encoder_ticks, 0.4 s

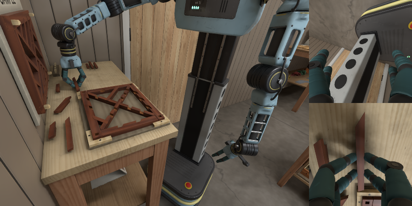R joints 41 69 -61 83 -104 70 33, 444 -453 897, 0 0 -100, -93 36 0, 9, tips 19 -12 130, 19 12 131, -19 13 131, -19 -12 131. L joints 4 9 -41 6 -107 47 -49, 26 232 562, -51 -32 -80, 84 -37 -39, 112, tips 19 66 131, 19 -66 131, -19 -66 131, -19 66 131. Torso joints 822. Base. Camera 760 237 1220, -70 -49 -52, -60 80 6
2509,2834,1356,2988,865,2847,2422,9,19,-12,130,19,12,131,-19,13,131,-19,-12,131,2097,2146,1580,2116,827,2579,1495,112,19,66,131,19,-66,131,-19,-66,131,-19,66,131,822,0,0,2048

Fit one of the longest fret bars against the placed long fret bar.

2523,2858,1368,3021,876,2876,2430,0,19,-3,126,19,-1,125,-19,-2,124,-19,3,124,2097,2146,1580,2115,827,2579,1495,112,19,66,131,19,-66,131,-19,-66,131,-19,66,131,822,0,0,2048
